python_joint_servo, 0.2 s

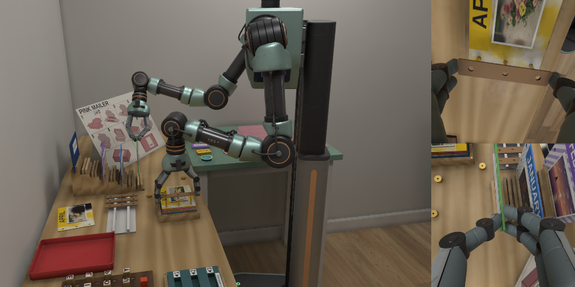R joints 28 -6 79 31 -104 -2, 551 -60 173, -3 58 -81, 97 20 10, 0, tips 0 -8 145, 12 6 146, -12 6 147. L joints -13 8 121 9 -107 26, 341 262 88, 0 -1 -100, -93 -37 0, 109, tips 0 64 145, 12 -58 147, -12 -67 147. Torso joints 824. Base. Camera 132 1413 668, 7 -94 -33, -100 -7 -1
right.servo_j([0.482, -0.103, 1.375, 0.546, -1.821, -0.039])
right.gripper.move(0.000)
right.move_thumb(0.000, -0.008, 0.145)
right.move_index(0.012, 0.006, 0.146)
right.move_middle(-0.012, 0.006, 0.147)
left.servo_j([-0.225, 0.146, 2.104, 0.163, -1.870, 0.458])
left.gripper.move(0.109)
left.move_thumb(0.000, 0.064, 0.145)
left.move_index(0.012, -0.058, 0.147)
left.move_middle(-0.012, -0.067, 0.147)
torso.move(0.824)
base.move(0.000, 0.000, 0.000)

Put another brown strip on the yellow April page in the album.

right.servo_j([0.481, -0.103, 1.377, 0.547, -1.821, -0.039])
right.move_thumb(0.000, 0.007, 0.138)
right.move_index(0.012, -0.005, 0.141)
right.move_middle(-0.012, -0.007, 0.140)
left.servo_j([-0.227, 0.150, 2.106, 0.167, -1.869, 0.461])
left.gripper.move(0.095)
left.move_thumb(0.000, 0.058, 0.147)
left.move_index(0.012, -0.050, 0.148)
